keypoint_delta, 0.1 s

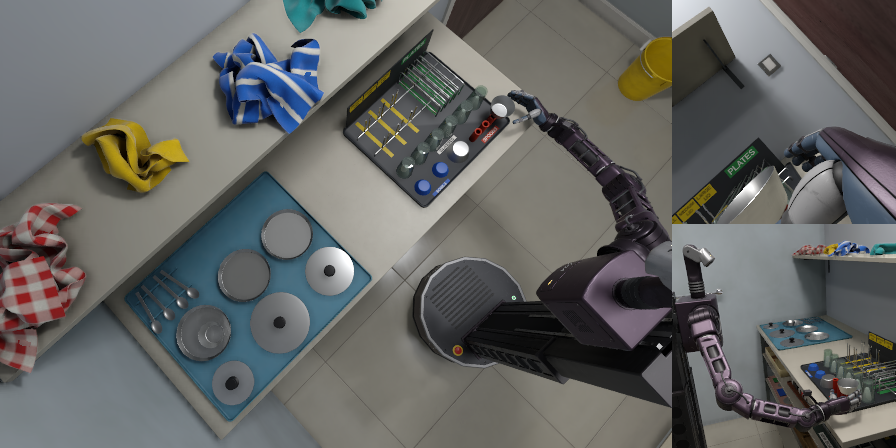R 602 1201 662, -100 0 -5, -5 -14 99, 81, tips 13 -10 103, 18 89 104, 3 89 105, -11 90 102, -24 88 86. Base. Camera 1290, 0 98 21, 100 0 0

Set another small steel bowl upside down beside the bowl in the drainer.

R478501498499500501500499501t500501500i500500500m500500500r500500500l500500500 B500500500
